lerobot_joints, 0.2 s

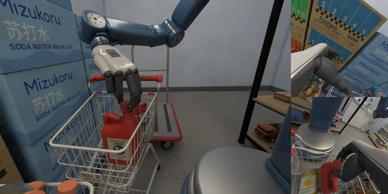R joints 33 28 -54 94 79 -93 -87, 518 -74 632, -1 -1 -100, -75 66 0, 39, tips 22 35 176, 33 97 178, 9 95 177, -15 61 79, -31 59 72. L joints -9 49 -5 142 26 -49 102, 594 204 957, 41 -80 -44, -88 -48 5, 136, tips 21 15 175, 30 -148 177, 6 -149 178, -18 -150 173, -40 -147 146. Torso joints 328. Camera 418 355 810, 7 -93 -35, -100 -6 -3
{"right_j1.pos": 33.1, "right_j2.pos": 27.8, "right_j3.pos": -54.0, "right_j4.pos": 94.3, "right_j5.pos": 79.3, "right_j6.pos": -93.4, "right_j7.pos": -87.5, "right_grip.pos": 29, "right_thumb_x.pos": 21.8, "right_thumb_y.pos": 35.2, "right_thumb_z.pos": 176.2, "right_index_x.pos": 33.1, "right_index_y.pos": 96.8, "right_index_z.pos": 177.9, "right_middle_x.pos": 9.2, "right_middle_y.pos": 95.0, "right_middle_z.pos": 177.0, "right_ring_x.pos": -14.7, "right_ring_y.pos": 60.6, "right_ring_z.pos": 79.1, "right_little_x.pos": -31.2, "right_little_y.pos": 59.2, "right_little_z.pos": 71.8, "left_j1.pos": -8.8, "left_j2.pos": 48.9, "left_j3.pos": -5.4, "left_j4.pos": 141.8, "left_j5.pos": 25.7, "left_j6.pos": -48.5, "left_j7.pos": 101.6, "left_grip.pos": 100, "left_thumb_x.pos": 21.3, "left_thumb_y.pos": 15.5, "left_thumb_z.pos": 175.3, "left_index_x.pos": 29.9, "left_index_y.pos": -148.5, "left_index_z.pos": 177.0, "left_middle_x.pos": 5.6, "left_middle_y.pos": -149.0, "left_middle_z.pos": 177.9, "left_ring_x.pos": -17.8, "left_ring_y.pos": -149.9, "left_ring_z.pos": 172.6, "left_little_x.pos": -39.9, "left_little_y.pos": -147.0, "left_little_z.pos": 145.8, "t1.pos": 327.7}

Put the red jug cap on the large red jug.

{"right_j1.pos": 32.9, "right_j2.pos": 27.7, "right_j3.pos": -54.1, "right_j4.pos": 93.7, "right_j5.pos": 79.0, "right_j6.pos": -93.0, "right_j7.pos": -88.0, "right_grip.pos": 18, "right_thumb_x.pos": 25.9, "right_thumb_y.pos": 69.7, "right_thumb_z.pos": 165.1, "right_index_x.pos": 30.1, "right_index_y.pos": 75.0, "right_index_z.pos": 171.2, "right_middle_x.pos": 9.0, "right_middle_y.pos": 81.0, "right_middle_z.pos": 172.0, "right_ring_x.pos": -14.2, "right_ring_y.pos": 60.4, "right_ring_z.pos": 79.4, "right_little_x.pos": -30.2, "right_little_y.pos": 58.6, "right_little_z.pos": 72.4, "left_j1.pos": -8.8, "left_j2.pos": 48.9, "left_j3.pos": -5.4, "left_j4.pos": 141.8, "left_j5.pos": 25.7, "left_j6.pos": -48.5, "left_j7.pos": 101.6, "left_grip.pos": 100, "left_thumb_x.pos": 21.3, "left_thumb_y.pos": 15.4, "left_thumb_z.pos": 175.3, "left_index_x.pos": 29.9, "left_index_y.pos": -148.4, "left_index_z.pos": 177.0, "left_middle_x.pos": 5.6, "left_middle_y.pos": -149.0, "left_middle_z.pos": 177.9, "left_ring_x.pos": -17.8, "left_ring_y.pos": -149.9, "left_ring_z.pos": 172.6, "left_little_x.pos": -39.9, "left_little_y.pos": -147.0, "left_little_z.pos": 145.9, "t1.pos": 327.7}
